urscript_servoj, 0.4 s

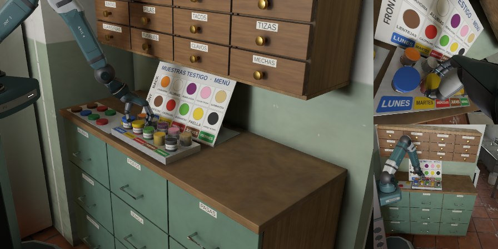R joints -29 37 120 -14 -2, 507 265 918, 1 -2 -100, 86 51 0, 43, tips 15 16 124, 22 74 125, 4 74 124. Torso joints 708. Base. Camera 1117 -1047 1500, -28 88 -38, 95 30 0
servoj([-0.5077, 0.6540, 2.0885, -0.2457, -0.0393])
rq_move(141)
set_thumb([0.015, 0.016, 0.124])
set_index([0.022, 0.074, 0.125])
set_middle([0.004, 0.074, 0.124])
set_torso([0.708])
set_base([0.000, 0.000, 0.0000])

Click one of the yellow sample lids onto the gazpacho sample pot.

servoj([-0.5080, 0.6458, 2.0932, -0.2338, -0.0391])
rq_move(176)
set_thumb([0.015, 0.021, 0.124])
set_index([0.022, 0.072, 0.124])
set_middle([0.004, 0.072, 0.124])
set_base([0.000, 0.000, 0.0003])
